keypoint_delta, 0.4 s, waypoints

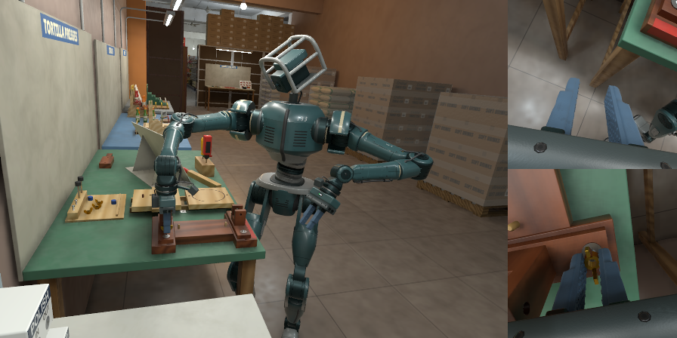R -240 506 954, 1 100 0, 30 0 -95, 15. L 219 479 1006, -51 82 -27, -46 0 89, 28. Base. Camera 1387, 2 29 96, 100 -8 0

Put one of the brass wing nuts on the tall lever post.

R500506500501500495499500505 L501500499499500501498501501 B500500500
